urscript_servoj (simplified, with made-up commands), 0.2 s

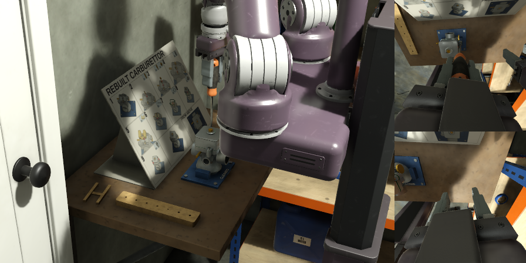R joints 42 12 68 83 0 18 -56, 287 -397 172, -1 1 -100, 22 -97 -1, 50. L joints -60 41 24 70 0 46 46, 302 -224 264, 0 1 -100, -24 -97 -1, 33. Torso joints 873. Base. Camera -191 1050 852, 34 -81 -48, -92 -40 3
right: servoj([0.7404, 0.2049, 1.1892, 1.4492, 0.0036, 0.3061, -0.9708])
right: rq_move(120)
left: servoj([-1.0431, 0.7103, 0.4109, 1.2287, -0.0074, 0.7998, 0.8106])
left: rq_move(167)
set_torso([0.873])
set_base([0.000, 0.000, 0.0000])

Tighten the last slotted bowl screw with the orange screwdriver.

right: servoj([0.7398, 0.2048, 1.1891, 1.4494, 0.0033, 0.3062, -0.9699])
left: servoj([-1.0458, 0.7207, 0.4053, 1.2191, -0.0041, 0.8078, 0.3050])
left: rq_move(192)
set_base([0.000, 0.000, 0.0002])
